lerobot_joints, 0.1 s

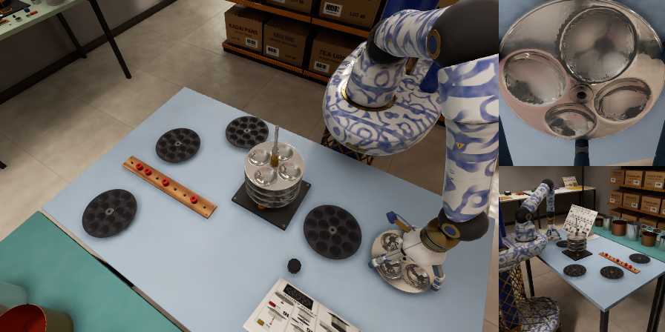R joints -20 54 21 104 -35 28 -66, 424 273 793, 0 2 -100, -64 77 2, 142, tips 0 -87 144, 74 43 144, -74 42 144. Torso joints 582. Base. Camera 798 46 1515, -48 -33 -82, -53 85 -3
{"j1.pos": -19.8, "j2.pos": 53.9, "j3.pos": 21.0, "j4.pos": 104.2, "j5.pos": -35.3, "j6.pos": 28.0, "j7.pos": -65.5, "grip.pos": 100, "thumb_x.pos": 0.0, "thumb_y.pos": -87.0, "thumb_z.pos": 143.8, "index_x.pos": 74.5, "index_y.pos": 43.0, "index_z.pos": 143.7, "middle_x.pos": -73.7, "middle_y.pos": 41.8, "middle_z.pos": 143.9, "t1.pos": 582.0, "forward.pos": 0.0, "left.pos": 0.0, "turn_left.pos": 0.0}

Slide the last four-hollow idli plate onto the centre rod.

{"j1.pos": -19.4, "j2.pos": 53.2, "j3.pos": 21.4, "j4.pos": 104.5, "j5.pos": -35.1, "j6.pos": 28.4, "j7.pos": -65.8, "grip.pos": 99, "thumb_x.pos": 0.0, "thumb_y.pos": -81.4, "thumb_z.pos": 146.1, "index_x.pos": 66.8, "index_y.pos": 38.0, "index_z.pos": 147.3, "middle_x.pos": -67.4, "middle_y.pos": 38.3, "middle_z.pos": 146.5, "t1.pos": 582.1, "forward.pos": 0.0, "left.pos": 0.1, "turn_left.pos": 0.0}
